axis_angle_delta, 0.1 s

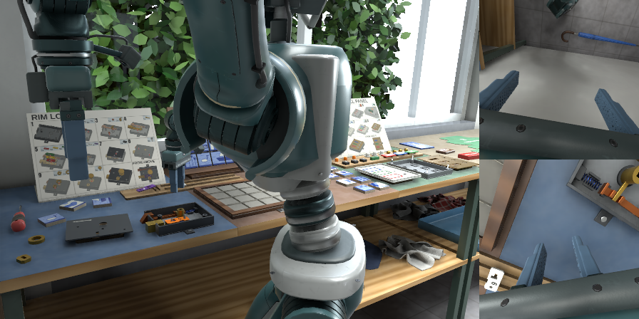R 389 -354 61, 0 0 -100, 4 100 0, 38. L 252 299 319, -1 -1 -100, -64 76 0, 110. Base. Camera -84 737 452, 24 -94 -25, -97 -25 2

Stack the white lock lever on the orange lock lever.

right position: 1.9 -5.4 0.0; rotation: 0.00 0.00 -1.00 15.5
left position: 0.0 0.0 0.0
